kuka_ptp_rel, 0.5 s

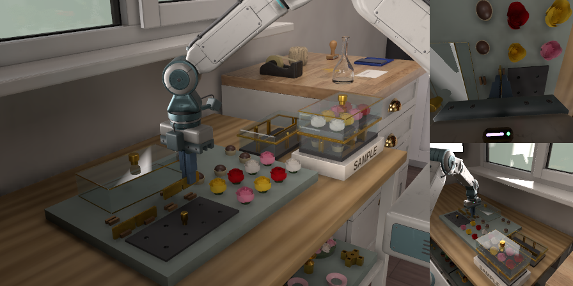R joints -30 44 2 85 -2 52 123, 560 308 74, 0 0 -100, -100 0 0, 3. Torso joints 425. Base. Camera -43 949 480, 59 -72 -35, -78 -62 -4

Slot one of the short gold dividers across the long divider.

PTP_REL {A1 11.32, A2 -6.38, A3 3.93, A4 5.40, A5 -2.73, A6 0.88, A7 -25.99}
GRIP(0.0)
